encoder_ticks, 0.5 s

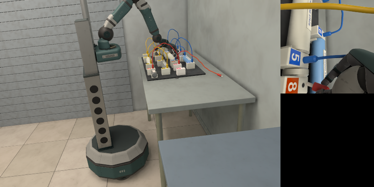R joints -3 40 121 -33 -42, 622 17 911, 38 -38 -84, 81 58 10, 3, tips 16 34 125, 16 59 126, 7 45 63. Torso joints 685. Base. Camera -55 -1699 1371, 17 90 -39, 97 -23 -10
2016,2503,3421,1674,1570,3,16,34,125,16,59,126,7,45,63,685,0,0,2048

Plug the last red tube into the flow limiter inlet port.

2008,2518,3445,1591,1481,0,15,42,122,17,51,123,7,45,63,685,0,0,2048
